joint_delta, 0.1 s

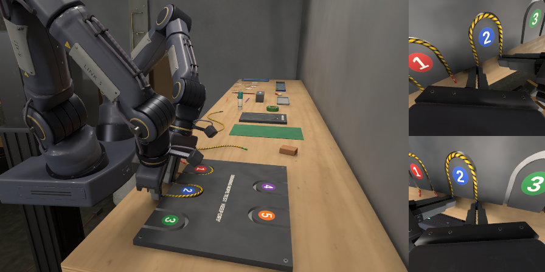R joints 26 18 2 120 -3 49 -19, 319 -271 878, -12 37 -92, -6 -93 -37, 4. L joints -33 59 18 89 -11 45 25, 333 -197 877, -22 -30 -93, -46 -81 37, 4. Torso joints 495. Base. Camera 489 -828 1215, -9 94 -33, 100 9 -1

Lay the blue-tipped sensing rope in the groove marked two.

R503494499507509491506496 L501502501498499503496496 B500500500
